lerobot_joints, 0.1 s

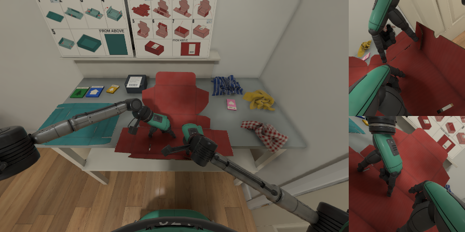R joints 17 32 -53 123 -9 -73 56, 413 -50 856, 20 3 -98, 97 11 20, 69, tips 15 -10 124, 15 105 124, 6 44 75, -10 40 66, -21 39 59. L joints 59 37 -79 83 96 -53 -60, 459 56 813, 1 0 -100, 3 100 0, 72, tips 15 13 122, 15 -105 124, 6 -44 75, -10 -41 66, -21 -39 59. Torso joints 308. Base. Head 0 45. Camera 105 0 1362, 66 0 -75, 0 -100 0
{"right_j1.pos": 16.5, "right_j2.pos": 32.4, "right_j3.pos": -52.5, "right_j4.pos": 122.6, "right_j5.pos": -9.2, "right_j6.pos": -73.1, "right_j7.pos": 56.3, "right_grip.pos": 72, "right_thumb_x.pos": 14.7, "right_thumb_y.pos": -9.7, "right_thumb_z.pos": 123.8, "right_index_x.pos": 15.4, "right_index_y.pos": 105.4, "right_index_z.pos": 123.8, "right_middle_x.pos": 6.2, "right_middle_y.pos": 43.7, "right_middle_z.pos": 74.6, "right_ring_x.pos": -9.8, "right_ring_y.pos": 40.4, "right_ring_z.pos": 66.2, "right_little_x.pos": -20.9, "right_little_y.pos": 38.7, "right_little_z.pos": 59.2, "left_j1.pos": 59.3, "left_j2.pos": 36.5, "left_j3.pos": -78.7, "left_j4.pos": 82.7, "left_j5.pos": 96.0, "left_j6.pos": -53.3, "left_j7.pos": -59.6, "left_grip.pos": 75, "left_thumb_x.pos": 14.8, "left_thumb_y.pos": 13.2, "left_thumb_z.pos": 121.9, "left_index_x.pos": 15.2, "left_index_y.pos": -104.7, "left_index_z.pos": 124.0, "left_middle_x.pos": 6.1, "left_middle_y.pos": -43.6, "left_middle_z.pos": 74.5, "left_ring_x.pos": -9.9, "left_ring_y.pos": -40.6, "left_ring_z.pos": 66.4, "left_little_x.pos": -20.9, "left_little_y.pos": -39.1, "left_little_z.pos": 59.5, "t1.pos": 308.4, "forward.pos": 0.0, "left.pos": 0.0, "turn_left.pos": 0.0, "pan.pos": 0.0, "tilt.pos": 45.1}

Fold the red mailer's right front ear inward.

{"right_j1.pos": 16.7, "right_j2.pos": 32.2, "right_j3.pos": -52.5, "right_j4.pos": 122.2, "right_j5.pos": -9.0, "right_j6.pos": -73.1, "right_j7.pos": 56.2, "right_grip.pos": 75, "right_thumb_x.pos": 16.5, "right_thumb_y.pos": -12.1, "right_thumb_z.pos": 123.1, "right_index_x.pos": 15.6, "right_index_y.pos": 105.1, "right_index_z.pos": 124.1, "right_middle_x.pos": 6.2, "right_middle_y.pos": 43.7, "right_middle_z.pos": 74.7, "right_ring_x.pos": -9.9, "right_ring_y.pos": 40.4, "right_ring_z.pos": 66.0, "right_little_x.pos": -20.6, "right_little_y.pos": 38.8, "right_little_z.pos": 59.1, "left_j1.pos": 58.7, "left_j2.pos": 35.6, "left_j3.pos": -79.4, "left_j4.pos": 80.8, "left_j5.pos": 95.7, "left_j6.pos": -53.5, "left_j7.pos": -60.9, "left_grip.pos": 60, "left_thumb_x.pos": 11.5, "left_thumb_y.pos": 6.5, "left_thumb_z.pos": 123.7, "left_index_x.pos": 18.3, "left_index_y.pos": -91.2, "left_index_z.pos": 127.1, "left_middle_x.pos": 6.1, "left_middle_y.pos": -42.9, "left_middle_z.pos": 74.6, "left_ring_x.pos": -9.9, "left_ring_y.pos": -40.7, "left_ring_z.pos": 66.5, "left_little_x.pos": -21.3, "left_little_y.pos": -38.3, "left_little_z.pos": 59.6, "t1.pos": 307.8, "forward.pos": 0.0, "left.pos": 0.0, "turn_left.pos": 0.0, "pan.pos": 0.0, "tilt.pos": 45.1}
